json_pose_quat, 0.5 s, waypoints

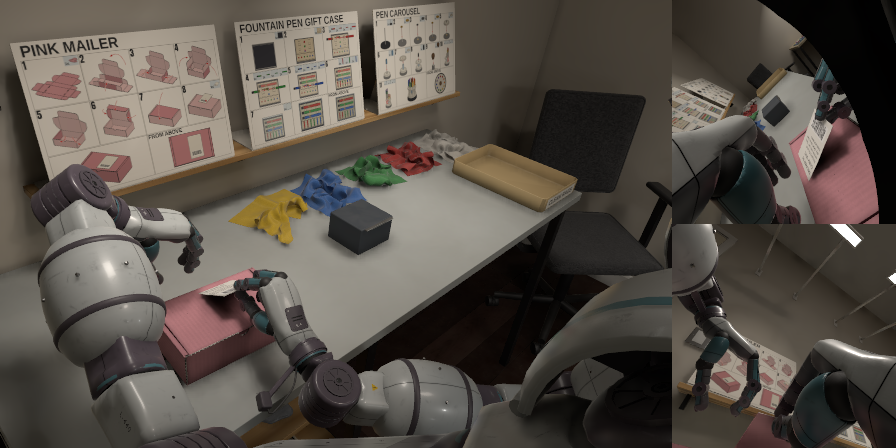R 716 48 138, 95 -7 -30, 28 -23 93, 0, tips 22 46 153, 25 62 154, 9 55 79. L 837 117 141, 16 -18 -97, 10 98 -17, 38, tips 21 -29 153, 30 -87 155, 6 -87 154. Base. Camera 109 525 763, 55 -65 -52, -72 -69 10
{"right": {"position": [0.716, 0.048, 0.138], "rotation": [0.388, 0.645, 0.483, 0.447], "gripper": 0.000, "thumb": [0.022, 0.046, 0.153], "index": [0.025, 0.062, 0.154], "middle": [0.009, 0.055, 0.079]}, "left": {"position": [0.837, 0.117, 0.141], "rotation": [0.086, 0.044, 0.991, -0.088], "gripper": 0.038, "thumb": [0.021, -0.029, 0.153], "index": [0.030, -0.087, 0.155], "middle": [0.006, -0.087, 0.154]}, "base": [0.000, 0.000, 0.000]}

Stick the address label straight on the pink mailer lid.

{"right": {"position": [0.708, 0.049, 0.115], "rotation": [0.360, 0.667, 0.501, 0.417], "thumb": [0.024, 0.054, 0.150], "index": [0.027, 0.053, 0.151], "middle": [0.009, 0.056, 0.079]}, "left": {"position": [0.826, 0.082, 0.143], "rotation": [0.036, 0.044, 0.997, -0.049], "thumb": [0.021, -0.028, 0.153], "middle": [0.006, -0.088, 0.154]}}
